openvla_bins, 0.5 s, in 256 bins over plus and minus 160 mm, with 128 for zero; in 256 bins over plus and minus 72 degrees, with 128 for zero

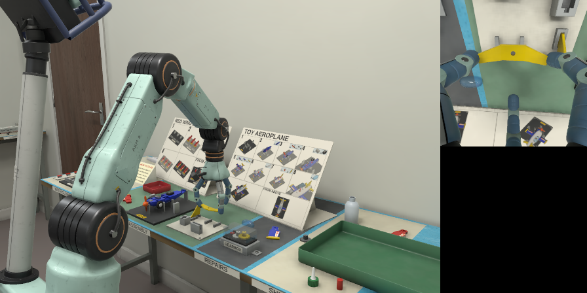R -14 189 1274, 2 98 21, -29 -19 94, 86, tips 0 -56 146, 46 28 146, -38 22 146. Base. Camera 518, -2 -98 -21

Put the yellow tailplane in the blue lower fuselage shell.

94 104 192 129 126 128 133 128 126 128 130 131 129 126 130 128 128 128 128
